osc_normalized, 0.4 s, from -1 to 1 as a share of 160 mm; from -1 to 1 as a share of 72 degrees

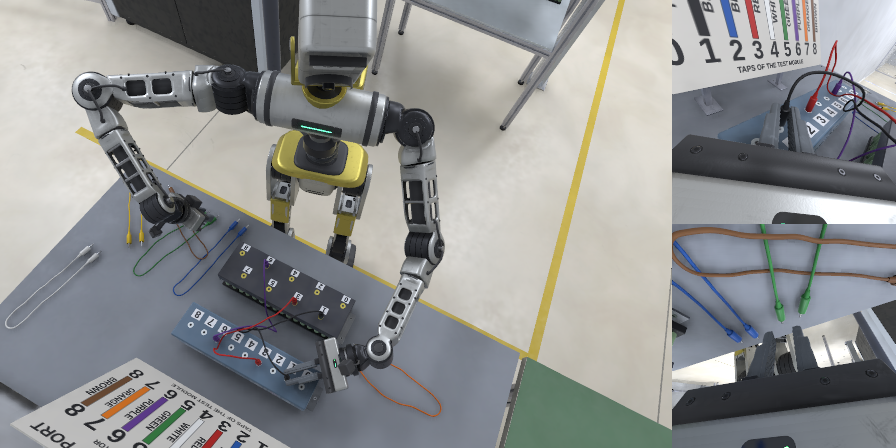R 240 -284 60, -44 23 -87, -46 -89 0, 23. L 627 61 142, 41 -89 -19, -91 -42 1, 12. Base. Camera 717 92 1102, -46 0 -89, -19 98 9

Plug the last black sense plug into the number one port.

[0.000, 0.000, 0.000, 0.000, 0.000, 0.000, 0.57, 0.001, 0.002, -0.020, 0.000, 0.000, 0.000, 1.00, 0.000, 0.000, 0.000]
